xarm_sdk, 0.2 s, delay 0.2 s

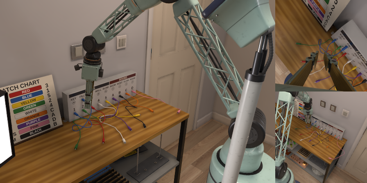R 781 275 169, 10 8 -99, 70 -72 1, 25. Camera -284 1011 849, 62 -66 -43, -71 -70 4
arm.set_servo_cartesian([781.1, 274.5, 168.5, 179.3, -7.2, 44.3])
arm.set_gripper_position(122)

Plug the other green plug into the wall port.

arm.set_servo_cartesian([741.6, 335.6, 149.9, 180.3, -7.1, 83.3])
